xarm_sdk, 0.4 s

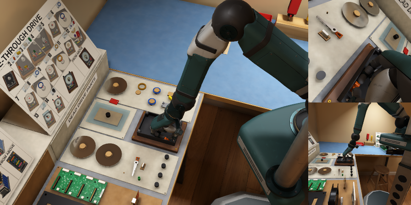R 321 342 31, -16 -25 -95, 57 77 -30, 4, tips 18 32 107, 18 59 109, 7 45 63. Base. Camera -340 606 1145, 59 -19 -79, -31 -95 0
arm.set_servo_cartesian([321.1, 341.7, 30.8, -162.4, 1.0, 143.8])
arm.set_gripper_position(38)
arm.move_thumb(18.1, 32.5, 106.9)
arm.move_index(18.4, 58.7, 108.7)
arm.move_middle(6.8, 44.9, 62.5)
base.move(0.0, 0.0, 0.0)

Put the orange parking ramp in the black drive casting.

arm.set_servo_cartesian([321.0, 341.6, 30.9, -162.5, 1.1, 143.8])
arm.set_gripper_position(90)
arm.move_thumb(18.0, 27.4, 108.1)
arm.move_index(17.7, 63.7, 108.0)
arm.move_middle(6.8, 44.9, 62.4)
base.move(0.2, 0.0, 0.0)
